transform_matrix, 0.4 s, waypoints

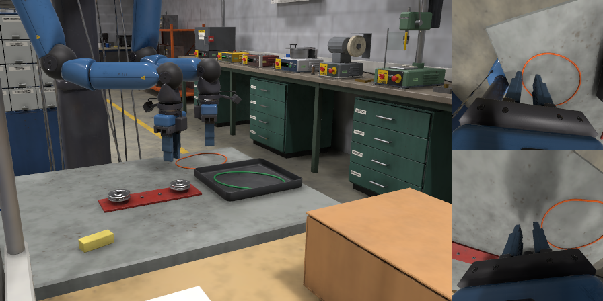R 379 98 45, 0 0 -100, -49 87 0, 25. L 307 270 47, 0 0 -100, 85 -53 0, 25. Base. Camera 1435 -430 391, -80 54 -27, 56 83 0
right matrix: -0.871 -0.491 -0.003 0.379 -0.491 0.871 -0.004 0.098 0.005 -0.002 -1.000 0.045; gripper: 0.025
left matrix: 0.527 0.850 0.003 0.307 0.850 -0.527 -0.002 0.270 0.000 0.003 -1.000 0.047; gripper: 0.025
base: 0.000 0.000 0.000

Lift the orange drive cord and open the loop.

right matrix: -0.867 -0.498 0.004 0.385 -0.498 0.867 -0.001 0.131 -0.003 -0.003 -1.000 0.042
left matrix: 0.534 0.846 0.002 0.301 0.846 -0.534 -0.002 0.272 0.000 0.003 -1.000 0.042
base: 0.000 0.000 0.001
